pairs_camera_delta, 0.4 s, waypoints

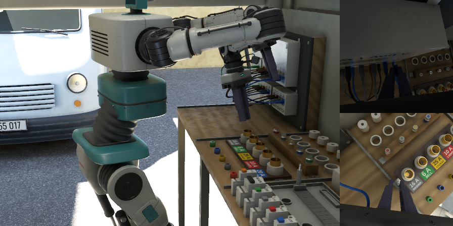R 269 15 1507, 22 97 11, -67 23 -71, 18. L 403 -137 1606, 32 95 2, 13 -2 -99, 10. Base. Camera 540, -1 -96 -29

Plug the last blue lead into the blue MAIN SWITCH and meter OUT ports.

R: position x=+0 y=+0 z=+0 | L: position x=+16 y=-1 z=+1 rotation rx=+0.0 ry=+0.0 rz=-0.1 grip=-10 | base forward=+0 left=+0 turn_left=+0.0
